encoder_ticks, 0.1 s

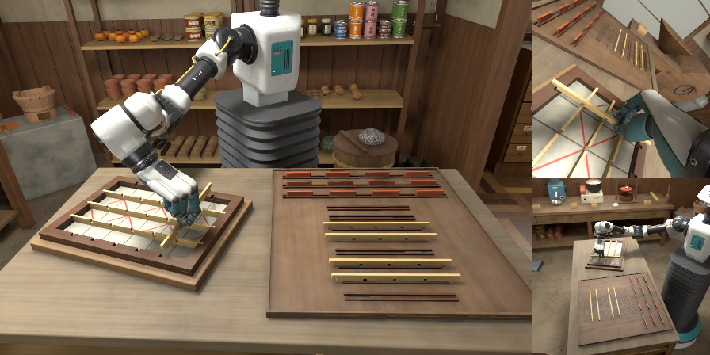R joints 41 56 72 78 -95 -50, 486 -538 72, -3 0 -100, 75 67 -3, 1, tips 15 40 125, 22 56 125, 4 56 125, -9 38 59, -21 38 55. Torso joints 305. Base. Camera 1129 -721 531, -74 45 -50, 54 84 -3
2515,2690,2865,2932,963,1482,1,15,40,125,22,56,125,4,56,125,-9,38,59,-21,38,55,305,0,0,2048

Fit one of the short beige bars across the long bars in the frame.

2516,2690,2865,2932,963,1481,0,15,57,118,21,46,121,5,50,122,-10,38,59,-20,38,55,305,0,0,2048
